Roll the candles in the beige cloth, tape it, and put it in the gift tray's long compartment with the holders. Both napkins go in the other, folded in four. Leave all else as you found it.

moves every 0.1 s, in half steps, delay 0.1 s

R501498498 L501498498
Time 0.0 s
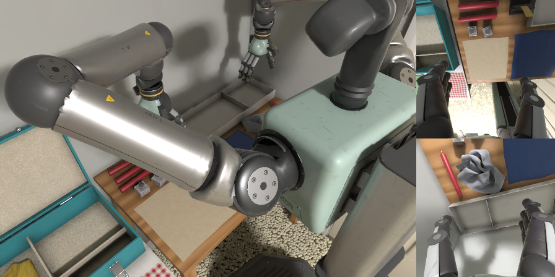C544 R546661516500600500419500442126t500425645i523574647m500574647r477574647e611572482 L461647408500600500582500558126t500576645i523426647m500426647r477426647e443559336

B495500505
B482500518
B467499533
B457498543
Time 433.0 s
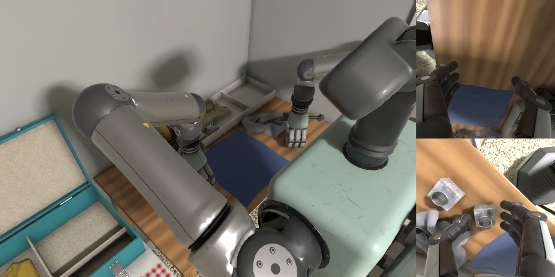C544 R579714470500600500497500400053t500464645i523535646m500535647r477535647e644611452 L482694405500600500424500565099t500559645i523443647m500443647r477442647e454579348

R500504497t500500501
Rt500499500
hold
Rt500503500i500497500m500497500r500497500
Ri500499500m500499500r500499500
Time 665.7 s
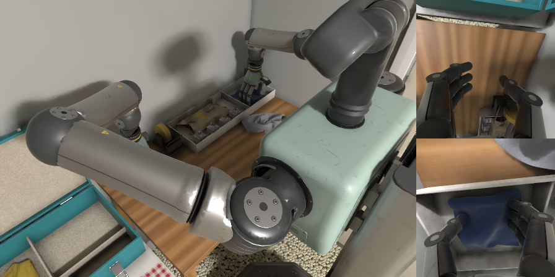C544 R547715548500600499428499431076t500456645i523550647m500550647r477550647e581620485 L436689415494600506429492570049t500534645i523467647m500468647r477467647e435586342

R502472496t500497500i500500499m500501500r500501500
R503470494t500492500i500502499m500503499r500502499
R502466493499500501500t500486499i500506499m500506499r500506499
R502462496t500492499i500501499m500501499r500501499
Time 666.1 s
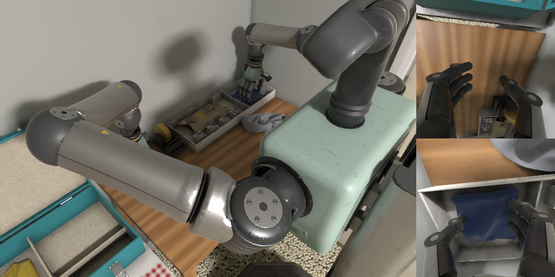C544 R547710548500600499428499430078t500455645i523550647m500550647r477550647e583617486 L436689415494600506429492570049t500534645i523467647m500468647r477467647e435586342

R501456499500500500500t500492500i500503500m500503500r500503500
R503448500t500499500i500499500m500499500r500499500
R504440502501498499500t500496500i500503500m500503500r500503500e493464501
R507438502t500499500i500500501m500499500r500501500e490464498
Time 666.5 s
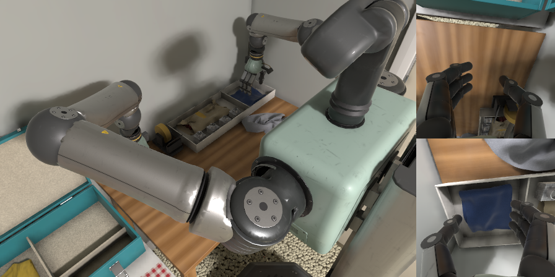C544 R547700548499600499428499430090t500446645i523553646m500553647r477553646e584612486 L436689415494600506429492570049t500534645i523467647m500468647r477467647e435586342

R508438503t500496500i500504500m500504500r500504500e481472493
R506448503t500499500i500501500m500501500r500501500e476480495
R503460500t500496500i500504500m500504500r500504500e478484493
R501472499501498499500t500493500i500506500m500506500r500506500e481488493
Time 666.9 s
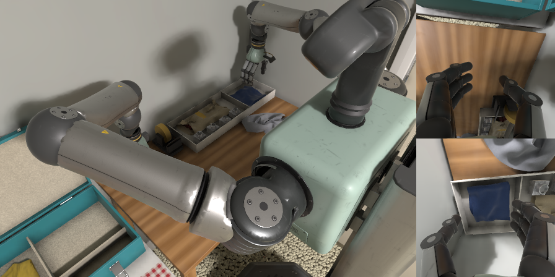C544 R549689550500600499429499430094t500443645i523555647m500555647r477555647e583604485 L436689415494600506429492570049t500534645i523467647m500468647r477467647e435586342

R503486497t500492500i500507500m500508500r500507500
hold
Rm500503500r500503500
R500498494
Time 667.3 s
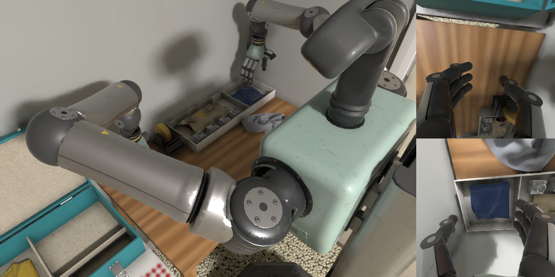C544 R549685551500600500429500429109t500436645i523562647m500563647r477562647e583602485 L436689415494600506429492570049t500534645i523467647m500468647r477467647e435586342

hold
hold
hold
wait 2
B497501500
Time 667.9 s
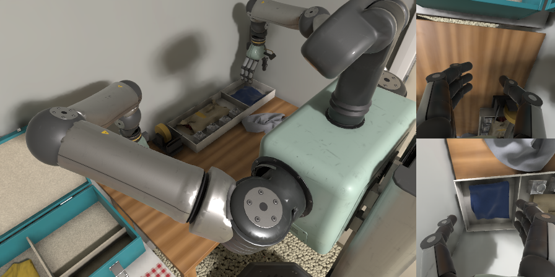C544 R549685550500600500429500429110t500435645i523562647m500563647r477563647e583602485 L436689415494600506429492570049t500534645i523467647m500468647r477467647e435586342

B487505500
R502498493 B473510500
B460515500
B452519501
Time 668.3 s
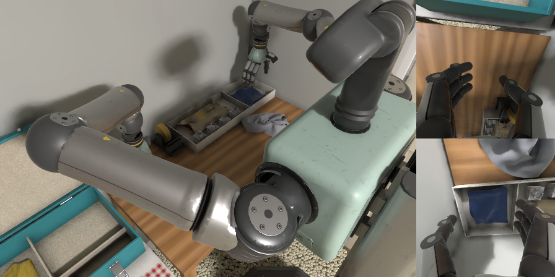C544 R552687544500600499429500429110t500435645i523562647m500563647r477563647e586601480 L439690408494600505429492570049t500534645i523467647m500468647r477467647e437586336

B446521501
B445521500
B449519500
B455517501
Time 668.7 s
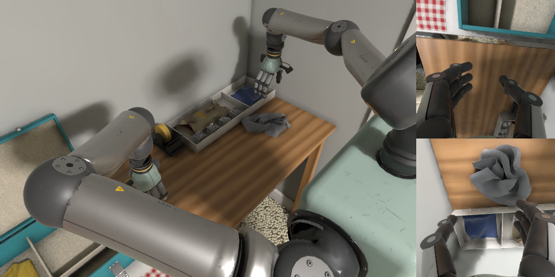C544 R561685519500600500429500429110t500435645i523562647m500563647r477563647e595602458 L449689384494600506429491570049t500534645i523467647m500468647r477467647e446586314

B466513501
B478509500
B492503500
hold
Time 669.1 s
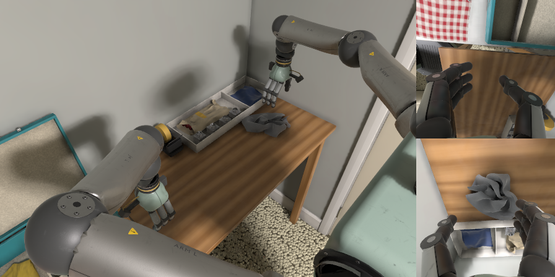C544 R567685506500600500429500429110t500435645i523562647m500563647r477563647e600602442 L455689370494600506429491570049t500534645i523467647m500468647r477467647e453586299

hold
hold
hold
hold
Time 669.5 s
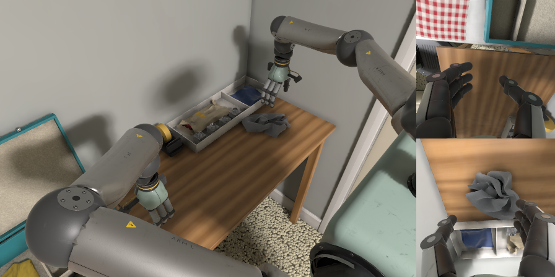C544 R566686508500600500430500429110t500435645i523562647m500563647r477563647e600602442 L454689372494600505429492570049t500534645i523467647m500468647r477467647e453586299

hold
hold
R500500497
hold
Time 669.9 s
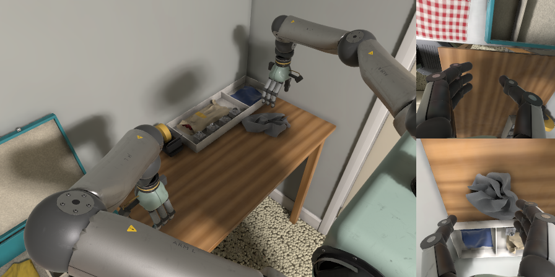C544 R566686507500600500430500429110t500435645i523562647m500563647r477563647e601602442 L454689371494600506429492570049t500534645i523467647m500468647r477467647e453586299

Ri500501500
Rt500498500i500508499m500502500r500508499
Rt500494500i500522494m500506500r500517496
Rt500493501i500527490m500509500r500530489
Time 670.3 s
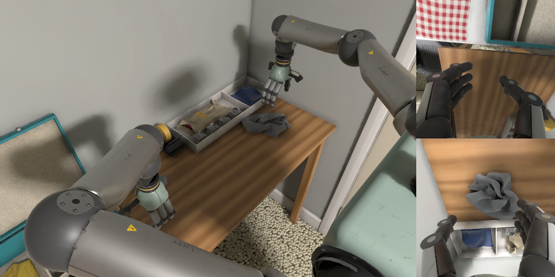C544 R566685507500600500430500429112t500434645i523567647m500564647r477567646e601602442 L455689371494600506429492570049t500534645i523467647m500468647r477467647e453586299

Rt500493501i500527487m500508500r500527488
Rt500494500i500522487m500505500r500520489
Rr500511492
Rr500507494
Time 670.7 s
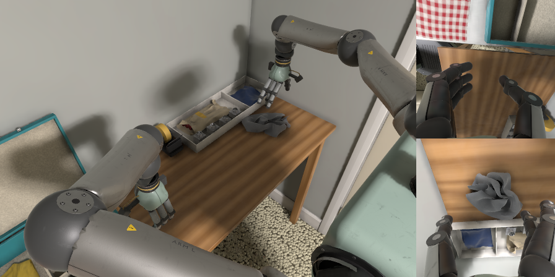C544 R566686507500600500430500429126t500426646i523599632m500574647r477598634e601602442 L455689371494600506429492570049t500534645i523467647m500468647r477467647e453586299

hold
Rt500502500m500498500
R502498496500498500500m500497501
R503500495500496500500t500505502i500499501m500491503r500501499
R505500493501492501500t500502500i500501499m500498500r500503497
